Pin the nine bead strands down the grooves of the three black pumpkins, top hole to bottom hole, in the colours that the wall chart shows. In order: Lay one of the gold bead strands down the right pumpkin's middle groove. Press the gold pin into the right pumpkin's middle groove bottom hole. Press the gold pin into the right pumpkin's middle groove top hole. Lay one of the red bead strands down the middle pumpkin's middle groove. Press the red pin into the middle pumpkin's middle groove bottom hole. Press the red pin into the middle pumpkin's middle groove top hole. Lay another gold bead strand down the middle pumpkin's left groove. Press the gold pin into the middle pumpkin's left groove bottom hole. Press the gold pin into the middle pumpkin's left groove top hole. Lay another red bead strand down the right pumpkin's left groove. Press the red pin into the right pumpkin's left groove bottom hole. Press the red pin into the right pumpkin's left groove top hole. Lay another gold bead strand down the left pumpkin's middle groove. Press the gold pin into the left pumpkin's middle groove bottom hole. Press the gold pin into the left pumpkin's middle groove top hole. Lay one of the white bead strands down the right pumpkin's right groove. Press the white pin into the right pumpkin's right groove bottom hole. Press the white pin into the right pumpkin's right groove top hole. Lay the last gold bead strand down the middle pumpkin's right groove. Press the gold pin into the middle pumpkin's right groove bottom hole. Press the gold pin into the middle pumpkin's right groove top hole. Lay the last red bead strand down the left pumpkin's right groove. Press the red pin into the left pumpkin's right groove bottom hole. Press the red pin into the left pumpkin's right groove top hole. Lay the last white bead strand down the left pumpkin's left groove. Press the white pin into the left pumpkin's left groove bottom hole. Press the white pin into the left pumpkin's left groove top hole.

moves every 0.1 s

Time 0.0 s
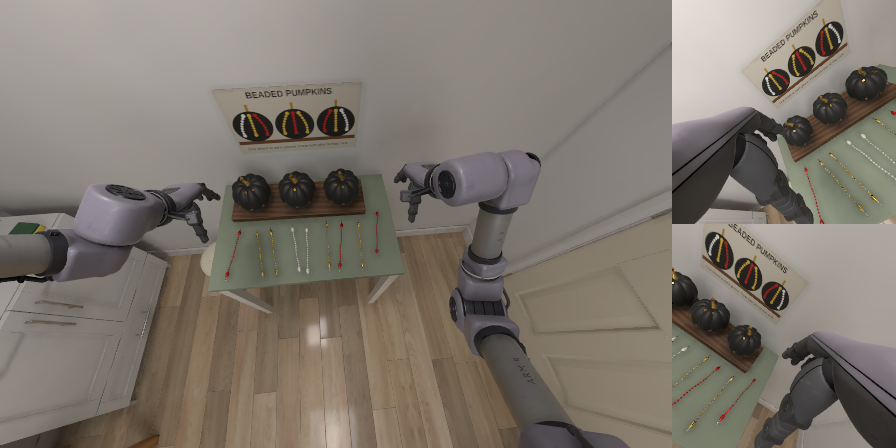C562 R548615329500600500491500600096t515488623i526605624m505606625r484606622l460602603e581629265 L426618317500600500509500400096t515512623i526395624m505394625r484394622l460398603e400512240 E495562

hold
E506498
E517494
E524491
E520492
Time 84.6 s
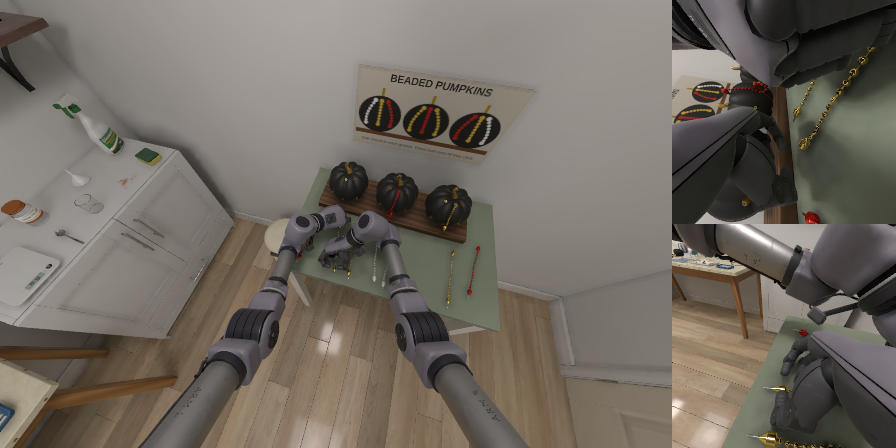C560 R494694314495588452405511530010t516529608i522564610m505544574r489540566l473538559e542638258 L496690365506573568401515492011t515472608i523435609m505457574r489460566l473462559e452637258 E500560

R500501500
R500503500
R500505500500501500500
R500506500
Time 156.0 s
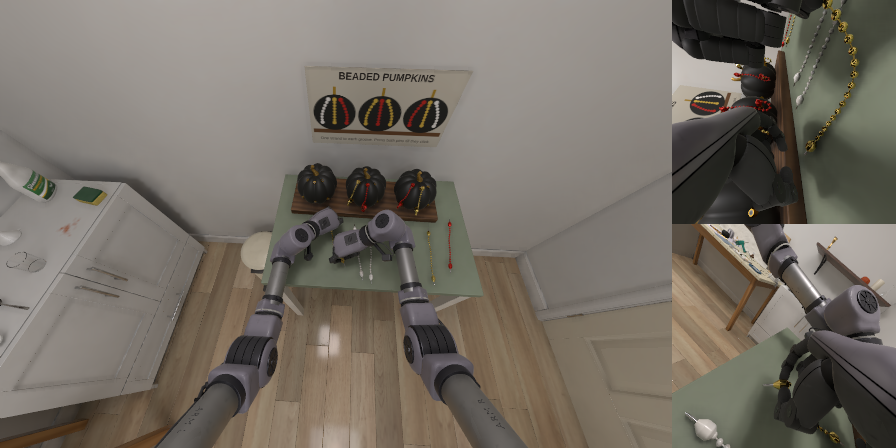C561 R504682319480598501404481478001t514534608i522556609m505545563r488543556l472540551e552640251 L492684359491572569405515472011t516472608i523435610m505457574r489460566l473463560e455643245 E500560

R503497503514493507500 L504502496
R502498502514492507500 L505503496
R501499502514492507500 L505505494
R501500502513493507500 L505507494499500500500
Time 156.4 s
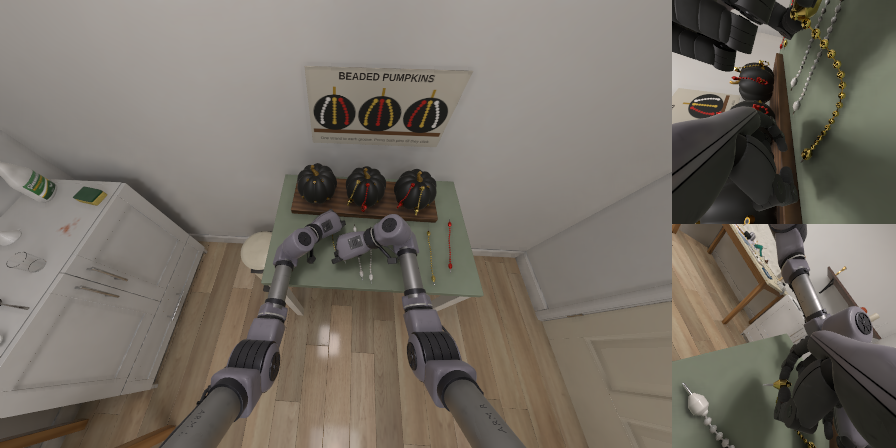C561 R505681321469593519410477463001t514534608i522556609m505545563r488543556l472540551e554642248 L495685357491572569405515472011t516472608i523435610m505457574r489460566l473463560e457644243 E500560

R501500502513494507500 L504509494
R500501502511495505500 L504508495
R500502501507497503500 L503505496
R500501501503498502500
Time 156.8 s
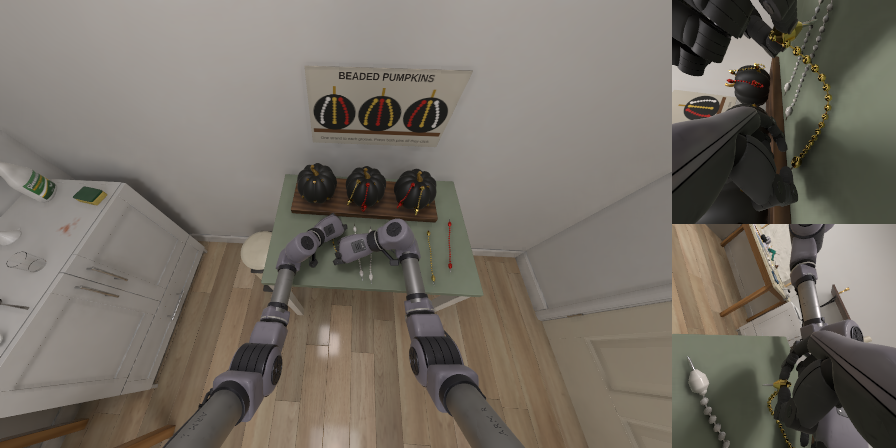C561 R505681322460587530415477453001t514534608i522556609m505545563r488543556l472540551e555643246 L496688355491573568405515472011t516472608i523435610m505457574r489460566l473463560e458644241 E500560

hold
L500500500
hold
hold
hold
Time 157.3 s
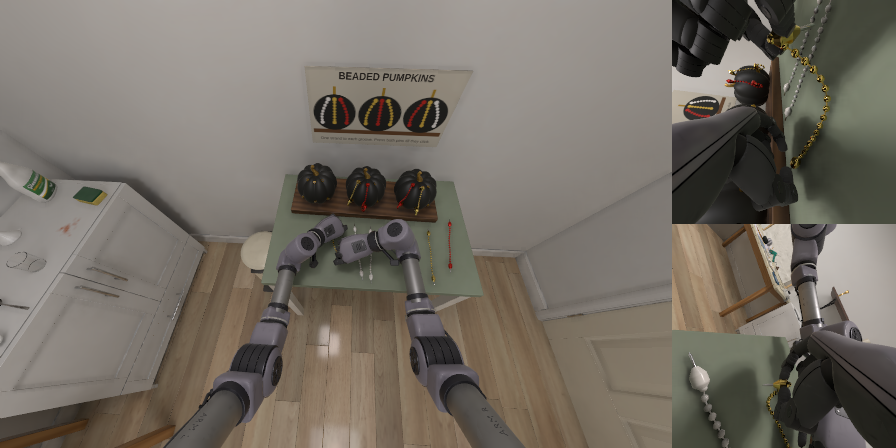C561 R505681322459586530415477452001t514534608i522556609m505545563r488543556l472540551e555643246 L496689355491573568405515472011t516472608i523435610m505457574r489460566l473463560e458644241 E500560

L500501500499501500500
L500504500499503500500
L499505500500504500500
L499505499
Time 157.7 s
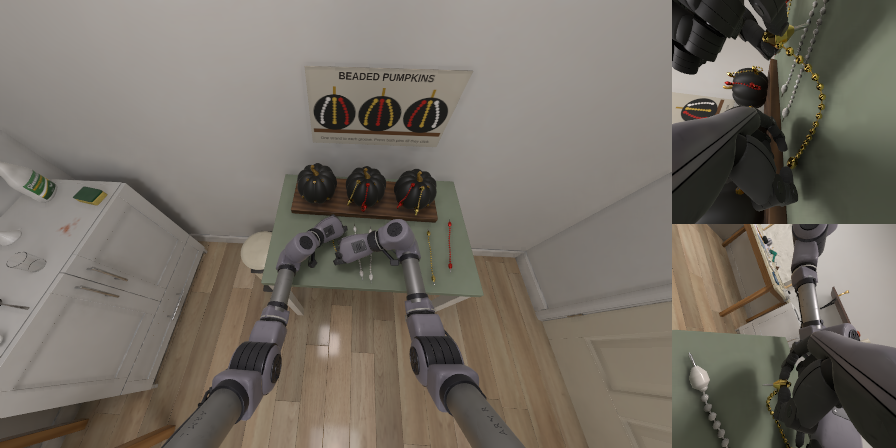C561 R505681322459586530415477452001t514534608i522556609m505545563r488543556l472540551e555643246 L496690355494573568404515475011t516472608i523435610m505457574r489460566l473463560e457644242 E500560

L499506499
L500506500499500500500
L500505500
L500505500
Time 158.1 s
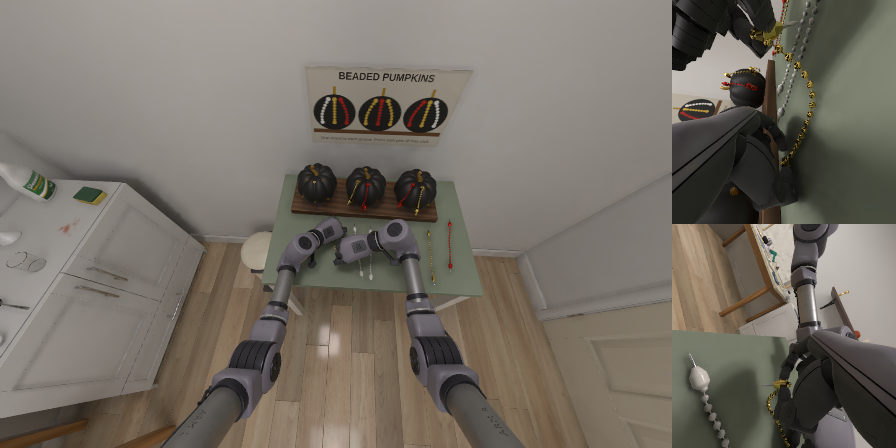C561 R505681322459586530415477452001t514534608i522556609m505545563r488543556l472540551e555643246 L496692355494574567404515475011t516472608i523435610m505457574r489460566l473463560e457644243 E500560

L500505500
L500505499i500502499
Lt501497499i500505498m500500498r500500498l500500498
Lt501493498i499508497m500500497r500500497
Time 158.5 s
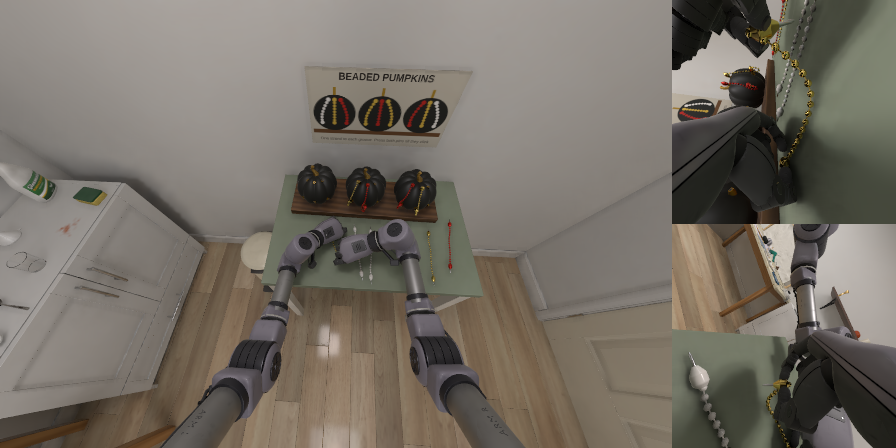C561 R505681322459586530415477452001t514534608i522556609m505545563r488543556l472540551e555643246 L496693355494573568404515475010t515471607i522436608m505456574r489460566l473463559e457644243 E500560

Lt501492498i499508497m500500497l500500497
Li500506499m500500497r500500497
Lt502491497i499508497m500500497r500500497l500500498
Lm500500497l500500498
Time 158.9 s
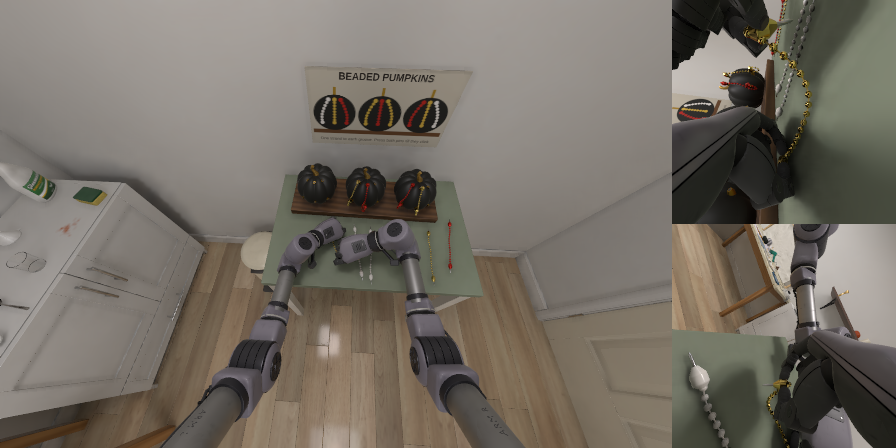C561 R505681322459586530415477452001t514534608i522556609m505545563r488543556l472540551e555643246 L496693355494573568404515475001t515466606i522443606m505456569r489460562l473463556e457644243 E500560

Lt502489496i499510497m500500497r500500497l500500498
Li499511496m500500497l500500498
L499501500t502488495m500500497r500499497l500499498
R500500500501500500500 L499497500i499511495m500500497l500499498
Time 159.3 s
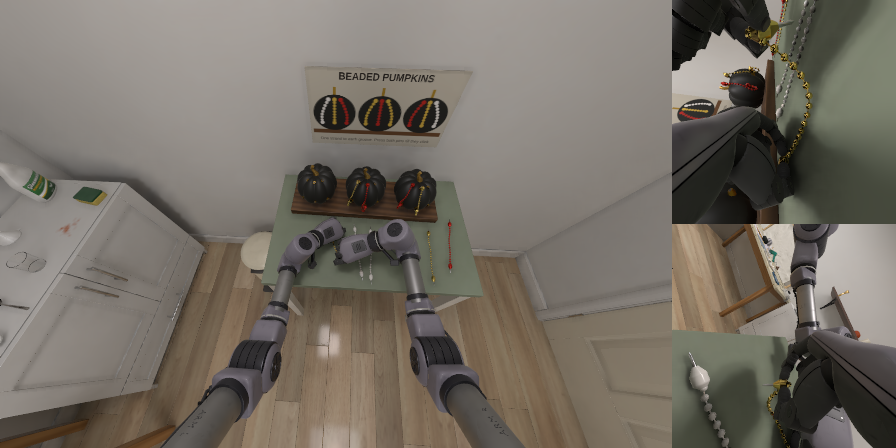C561 R505681322459586530415477452001t514534608i522556609m505545563r488543556l472540551e555643246 L496693355494574567404515475001t515466608i522443607m505456566r489460558l473462554e457644243 E500560

R501499500503498499500 L501491501498500499500r500499498l500499498
R502497501505496499500 L504486501496500497500t503488494i499511494m500499498r500499499l500499498
R505494504509493499500 L506484501493501495500t503492497i499508497r500499499
R507493505512491498500 L508484502490501493500t503494498i500506498r500499499l500499499
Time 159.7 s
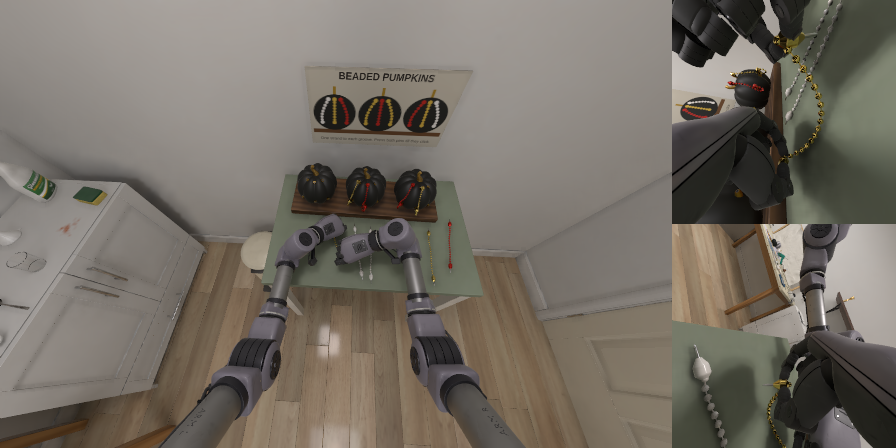C561 R506679323458584535418482445001t514534608i522556609m505545563r488543556l472540551e556643246 L498688354498578563405517475001t514465608i522444609m505455563r488458556l473461551e457643244 E500560

R507492504514490498500 L509484503489500493500r500499499l500499499
R507492504514489498500 L509484502488500493500t502493497i500506497
R507492504514489497500 L510483500488501493500
R507492505514489497500 L509483500488501493500
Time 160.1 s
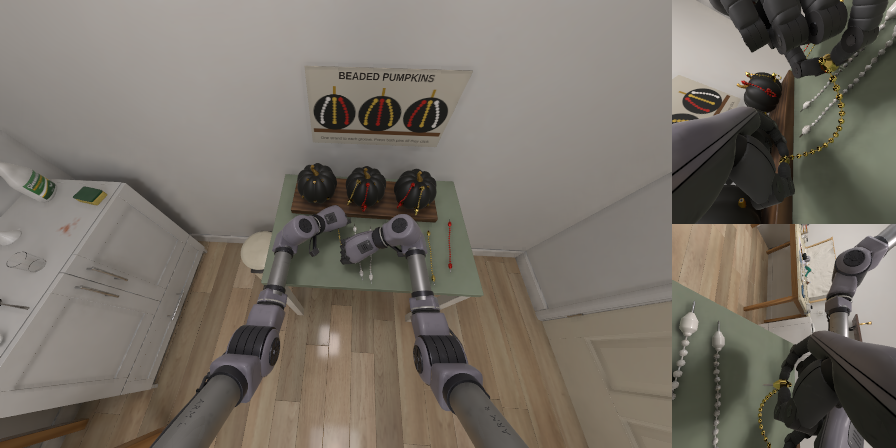C561 R509676325454577545428498430001t514534608i522556609m505545563r488543556l472540551e557643246 L502681355507587548407523472001t515465608i522444610m505455563r488457556l472460551e457639251 E500560

R508492505513489498500 L510483500487500493500
R508492505513489498500 L510482500487500493500
R508491505514489497500 L510480499488500493500
R508492505515489497500 L509481498488500493500
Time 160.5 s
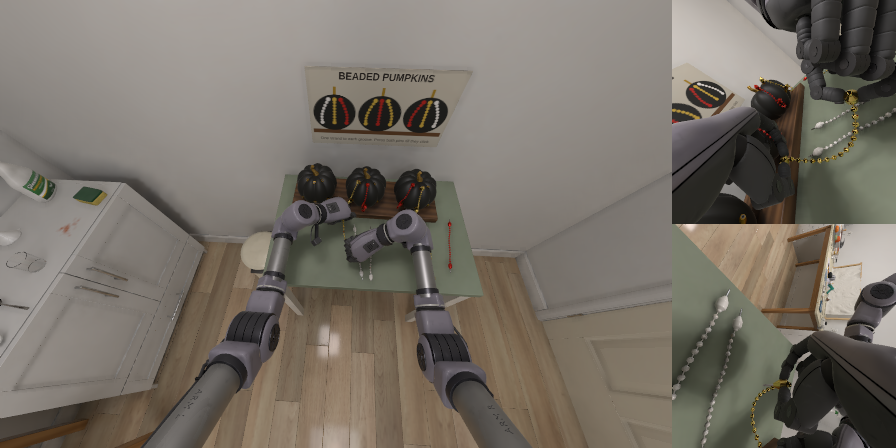C561 R512672328449568552441517421001t514534608i522556609m505545563r488543556l472540551e559642247 L507673354517594531410527467001t515465608i522444610m505455563r488457556l472460550e457634257 E500560

R508492504514489498500 L510482498487500494500
R508492504514490498500 L510481498487500494500
R508492505514490497500 L510480498488499494500
R507492504514489497500 L510479497488499494500
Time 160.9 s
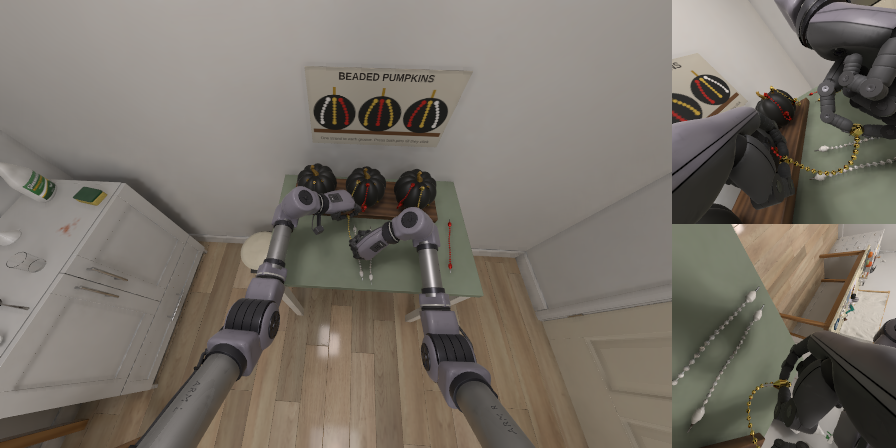C561 R515668330442558557456537418001t514534608i522556609m505545563r488543556l472540551e562642247 L512665352525596513412529461001t515465608i522444610m505455563r488457556l472460550e457628263 E500560

R507491505513489498500 L510480496487500494500
R508491505514489498500 L510479496487500494500
R508492504514489497500 L509480496488500494500
R508493503514489497500 L509480496488499494500
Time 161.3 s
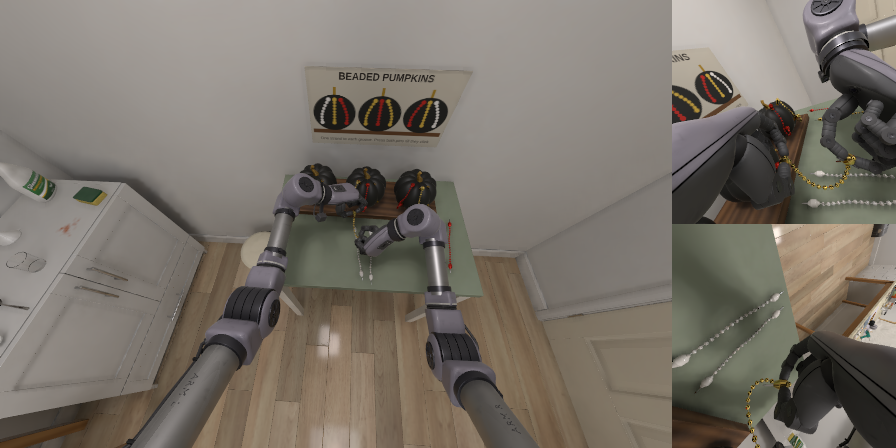C561 R519664332434548558471555422001t514534608i522556609m505545563r488543556l472540551e565642248 L517656350534594495415529455001t515465608i522444610m505455563r488457556l472460550e458623268 E500560

R507492504514490497500 L509480496487499494500
R507492505513490497500 L510480496488500494500
R506494504510492498500 L508484496490500496500
R504495502507495499500 L505489497493500497500
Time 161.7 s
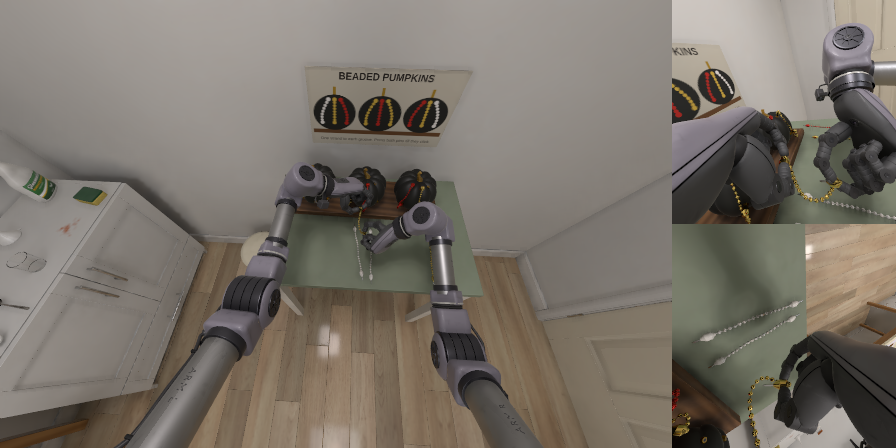C561 R521660334427539556484570431001t514534608i522556609m505545563r488543556l472540551e567641248 L521647347542589479418527450001t515465608i522444610m505455563r488457556l472460550e459617272 E500560

R502497500504497499500
L500499500
L500500500
hold
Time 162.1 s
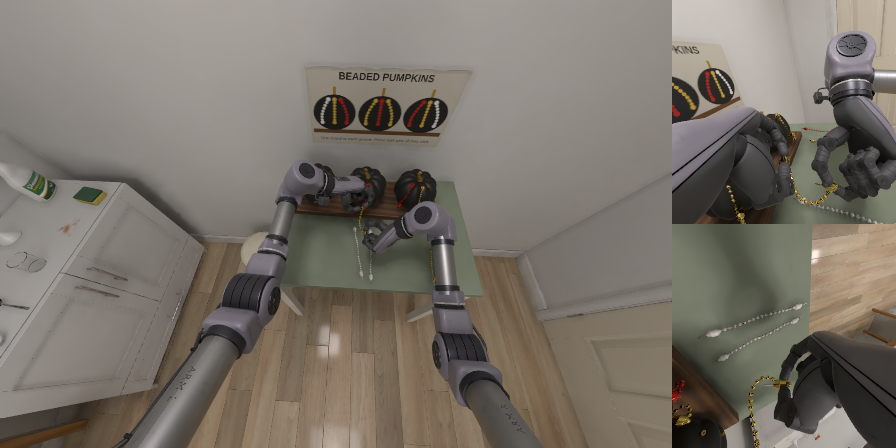C561 R522659334426538555487573433001t514534608i522556609m505545563r488543556l472540551e568641248 L521646347543587477418527449001t515465608i522444610m505455563r488457556l472460550e459616272 E500560

hold
hold
hold
B501501501
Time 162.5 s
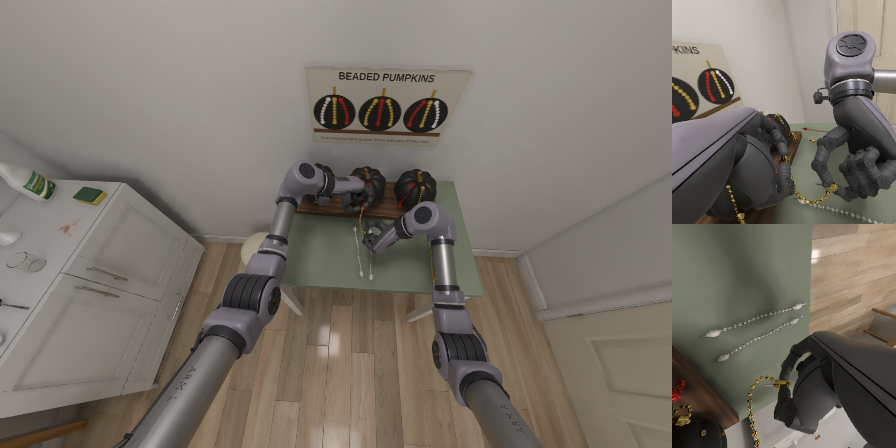C561 R522659334426538556487573433001t514534608i522556609m505545563r488543556l472540551e568641248 L521646347543587477418527449001t515465608i522444610m505455563r488457556l472460550e459616272 E500560

B508504511
B519510528
B530516544
R497499504 B535519551
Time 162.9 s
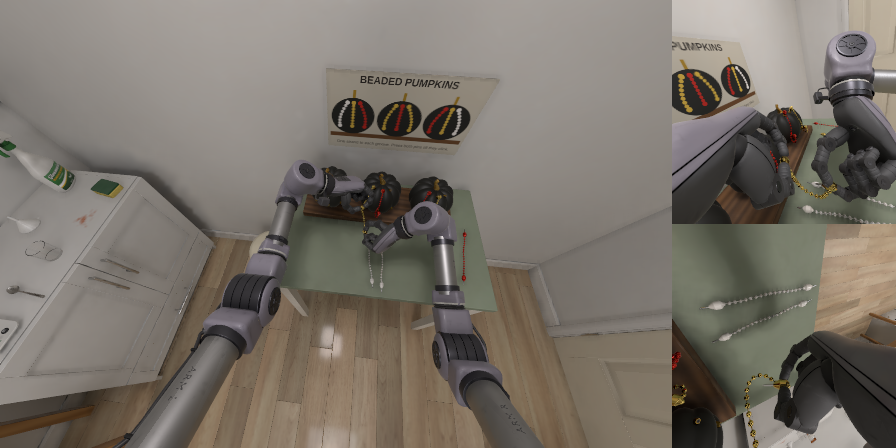C560 R515660333425538554488573433001t514534608i522556609m505545563r488543556l472540551e562642248 L514647346543587478419527448001t515465608i522444610m505455563r488457556l472460550e453617271 E500560

B532518548
L501501498499500500500 B524513536
L502501497 B512506518
hold
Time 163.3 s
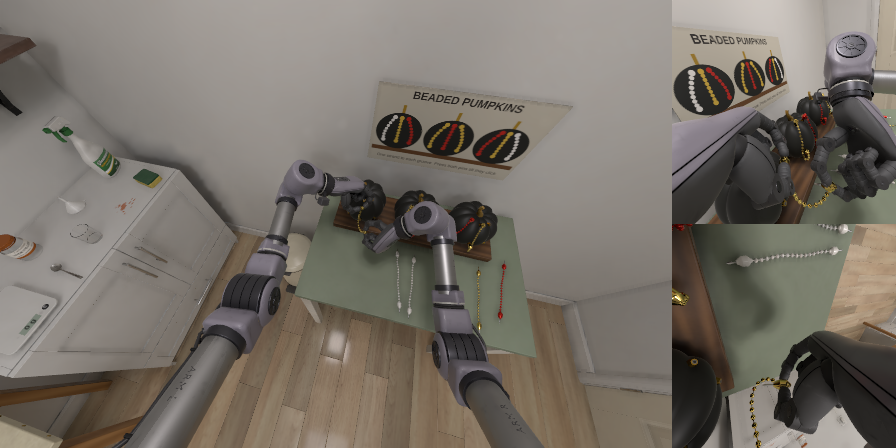C559 R521658336426538556486573433001t514534608i522556609m505545563r488543556l472540551e566640249 L520644349543587476418526449001t515465608i522444610m505455563r488457555l472460550e458615274 E500560

hold
hold
hold
hold
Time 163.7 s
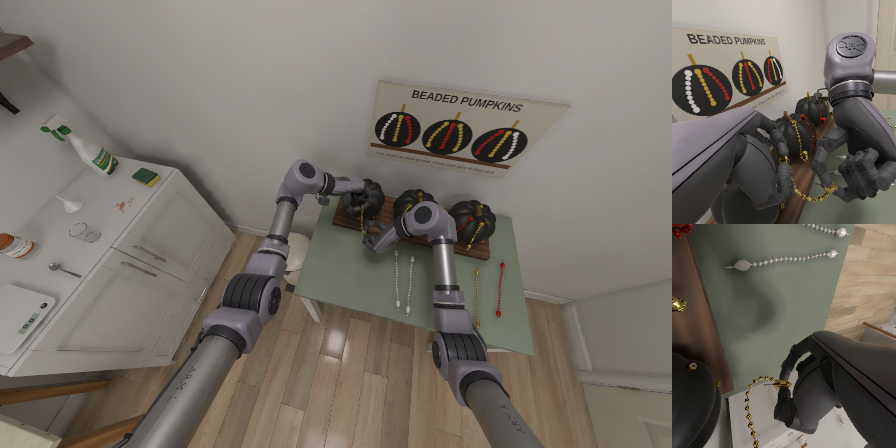C560 R523663335426538556487573433001t514534608i522556609m505545563r488543556l472540551e569645249 L523649348543587476418526449001t515465608i522444610m505455563r488457555l472460550e460620273 E500560

hold
hold
hold
hold
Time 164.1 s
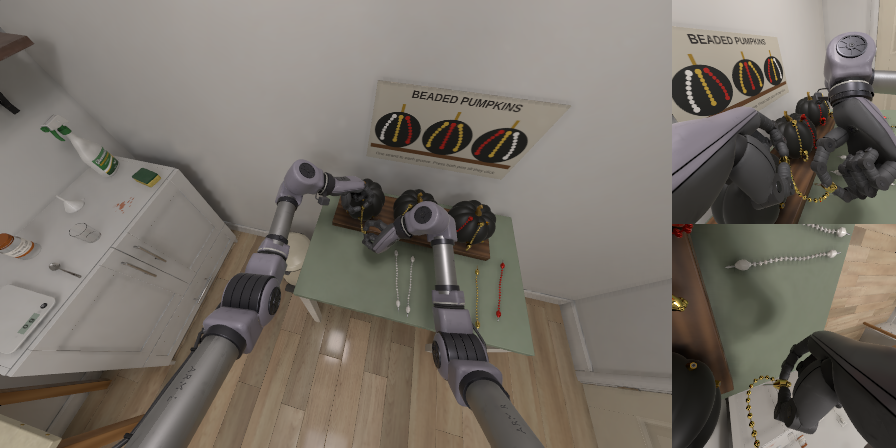C560 R523663335426538556487573433001t514534608i522556609m505545563r488543556l472540551e569645249 L523649348543587476418526449001t515465608i522444610m505455563r488457555l472460550e460620273 E500560

hold
hold
hold
hold
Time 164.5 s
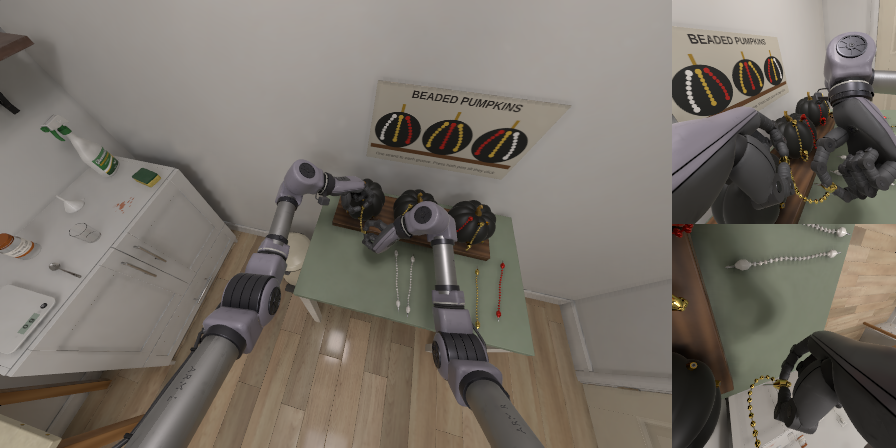C560 R523663335426538556487573433001t514534608i522556609m505545563r488543556l472540551e569645249 L523649348543587476418526449001t515465608i522444610m505455563r488457555l472460550e460620273 E500560

hold
hold
hold
R499502502501501503500 L500500502500498499500
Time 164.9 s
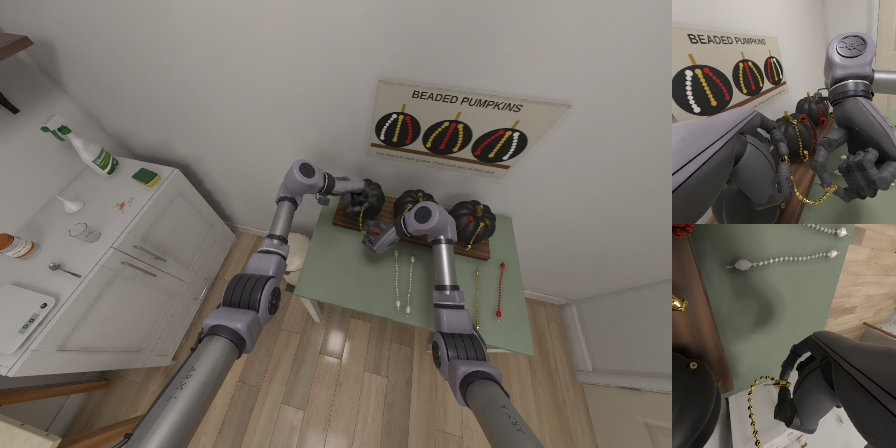C560 R523663335426538556487573433001t514534608i522556609m505545563r488543556l472540551e569645249 L523649348543587476418526449001t515465608i522444610m505455563r488457555l472460550e460620273 E500560

R497505504501502506500 L500501504500496497500
R495509507502503510500 L500502506500494494500
R493511509504504513500 L501503507501492493500
R492511510504505515500t502507497i500494497 L501503508501491492500
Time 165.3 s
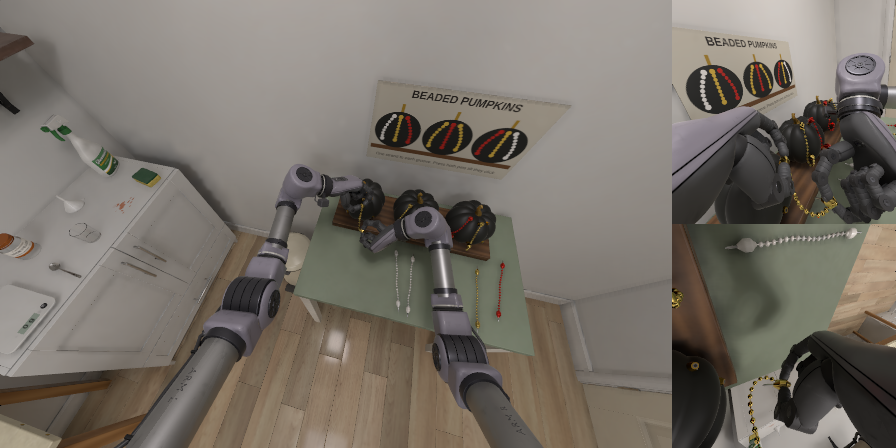C560 R521666338424526560474572436001t514534608i522556609m505545563r488543556l472540551e569646247 L523650350551584481425532442001t515465608i522444610m505455563r488457555l472460550e460623272 E500560

R491512510504506516500t502509497i499492497 L501503509501491491500
R490512509505507516500t502510496i499491496 L500502510501490492500
R491511508505507515500t502512495i499490494 L500502508500490492500
R492511508504508515500t503514494i499488493 L501503508500489491500t501492497i499507496
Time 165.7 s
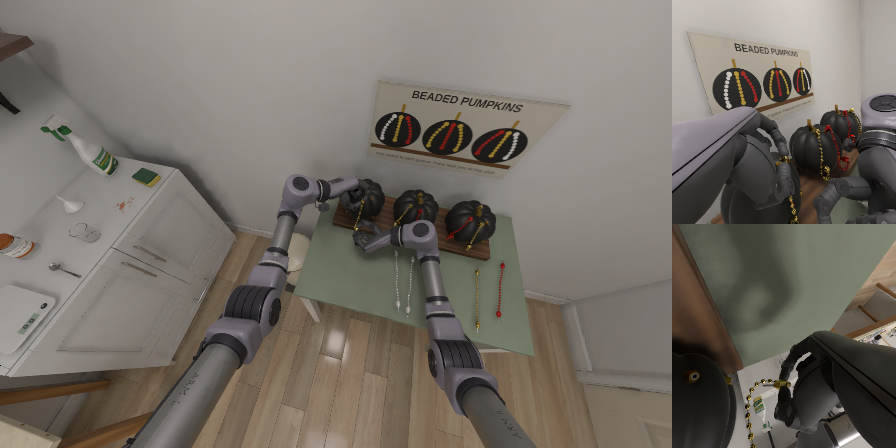C560 R517670342426504568452567444000t514535608i522555609m505545563r488543556l472540551e566648245 L524651355563577490439541432001t515465608i522444610m505455563r488457555l472460550e460627268 E500560

R494510508504509514500t504515493i499487492 L501502508501489492500t501493497
R499508508504509514500 L501503508501489492500t501492497
R505506508504508513500 L501504508500490492500t502493497
R508503508503507510500 L501504506500492494500t502492497i499508496
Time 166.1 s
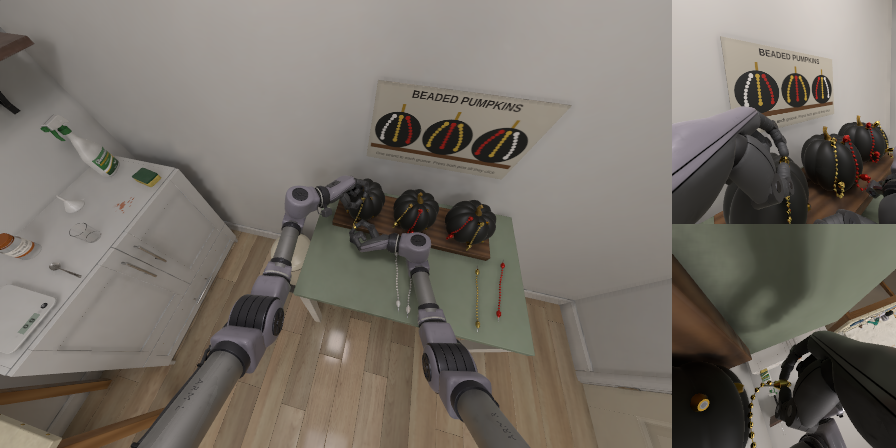C560 R517673346436485576432558454000t513535608i522555609m505545563r488543556l472540551e563649243 L525652359573568501456548424001t514465608i522444610m505455563r488457555l472460550e461631265 E500560

R508501508502505506500 L500504504500494497500t502493497i500507496
R505500504501503503500
R502500501501501501500t504512494i499489494 L500501501500499499500
Rt503508496i499493496
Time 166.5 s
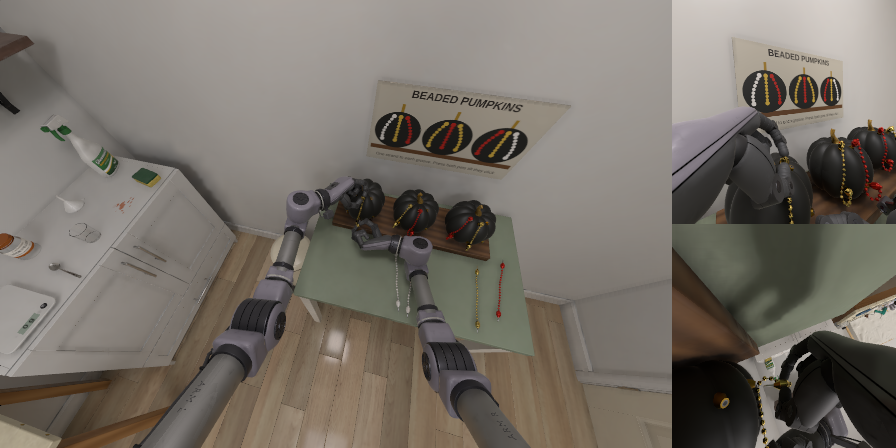C560 R519673348441480578427554459000t513535608i522555609m505545563r488543556l472540551e563649243 L524653360575566505462549422001t515465609i522444610m505455563r488457555l472460550e462632263 E500560

Rt503506497i500494497
hold
hold
R500500499 L501499499
